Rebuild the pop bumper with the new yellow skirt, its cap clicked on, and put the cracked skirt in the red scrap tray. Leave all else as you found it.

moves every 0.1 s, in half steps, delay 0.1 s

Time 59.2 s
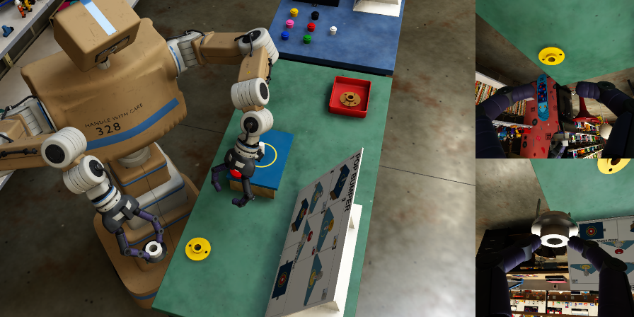C553 R436750374549581468554500584031t500476645i500524646e351704410 L478769418462584462571500429045t500531630i500470631e503712503

B500496491
B501496491
B501497491
B501497491
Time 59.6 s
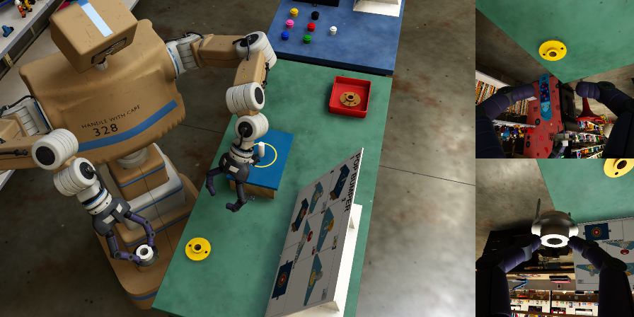C553 R431750372548581467557500582031t500476645i500524646e347704410 L474769415461584463569500427045t500531630i500470631e502712499

B501496491
B501496491
B501497491
B501497491
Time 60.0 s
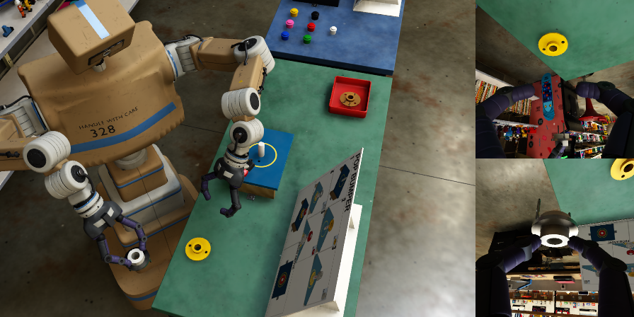C553 R426750370547581466559500581031t500476645i500524646e343704410 L471769411460584464567500426045t500531630i500470631e500712495

B501497492
B500497492
B500497492
B501497493
